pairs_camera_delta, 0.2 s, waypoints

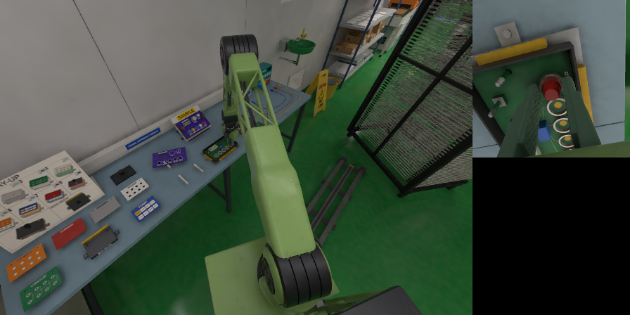R -39 -94 1285, 0 66 76, 74 51 -44, 27. Base. Camera 934, 0 -66 -75

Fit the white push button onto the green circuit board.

position x=+1 y=-1 z=-1 rotation rx=+0.1 ry=+0.0 rz=+0.0 grip=+5 | base forward=+0 left=+0 turn_left=+0.0
